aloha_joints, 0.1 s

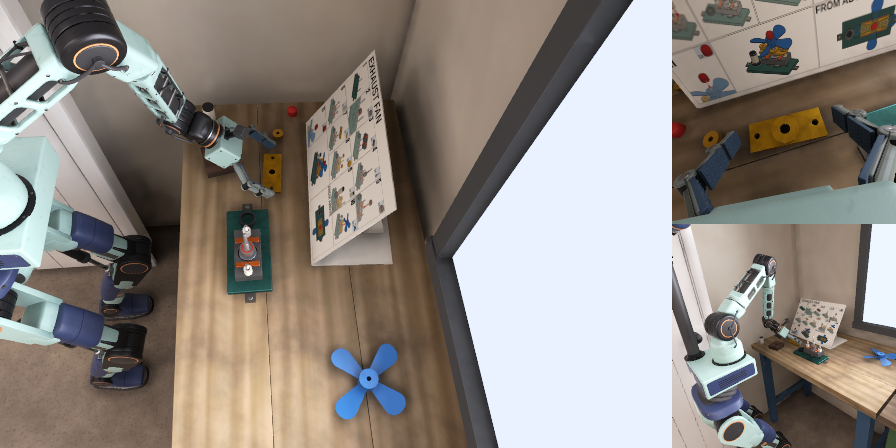R joints -9 49 21 122 45 -45 153, 569 165 21, 70 -5 -71, -8 -100 0, 138. Torso joints 356. Base. Camera 568 -545 1058, 12 46 -88, 99 -11 8
[-0.148, 0.850, 0.374, 2.134, 0.792, -0.789, 2.663, 1.00, 0.356, 0.000, 0.000, 0.000]

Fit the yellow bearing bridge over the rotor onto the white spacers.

[-0.148, 0.858, 0.373, 2.131, 0.786, -0.793, 2.667, 1.00, 0.356, 0.000, 0.000, 0.000]
